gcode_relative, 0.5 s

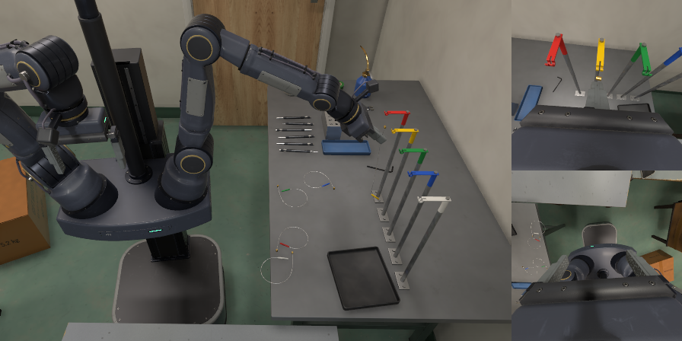R 308 19 464, 0 0 -100, 0 -100 0, 110. L 151 712 333, 9 76 -64, 99 -12 0, 0. Camera 885 282 985, -70 9 -71, 12 99 0

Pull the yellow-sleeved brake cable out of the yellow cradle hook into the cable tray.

T2 G91 G1 X-2.1 Y-18.9 Z0.1 A0.0 B0.0 C0.0 S0.1
